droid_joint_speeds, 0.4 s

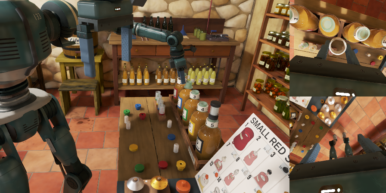R joints 117 13 -97 62 -66 102 -130, 526 -69 508, 0 0 -100, 0 -100 0, 110. L joints 55 78 -60 83 74 -74 41, 463 566 238, 20 16 -97, 59 -81 -1, 45. Torso joints 450. Base. Camera 813 -418 655, -44 77 -45, 86 51 3

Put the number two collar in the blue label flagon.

[0.00, 0.01, 0.00, 0.01, 0.00, 0.00, 0.00, 0.00, 0.25, -0.22, -0.04, -0.74, 0.04, -0.05, -0.52, 0.61, 0.002, 0.000, 0.000, 0.000]
